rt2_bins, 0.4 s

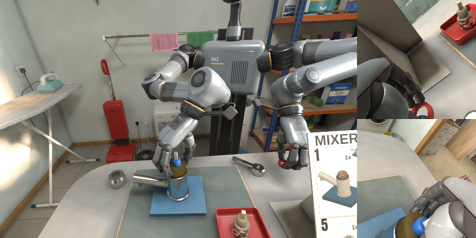R 672 -65 137, 2 -1 -100, 79 -61 2, 41, tips 13 17 123, 26 73 124, 6 75 125, -14 43 57. L 500 223 87, -1 0 -100, -92 -39 1, 19, tips 17 -27 123, 25 -61 123, 6 -65 124, -13 -42 57. Base. Camera 985 70 453, -82 -33 -46, -35 94 -4

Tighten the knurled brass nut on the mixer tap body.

0 128 128 129 128 128 129 139 119 99 136 129 143 132 128 146 134 128 128 128 128 128 128 128 128 128 242 128 128 128 128 128 128 128 128 128 128 128 128 128 128 128
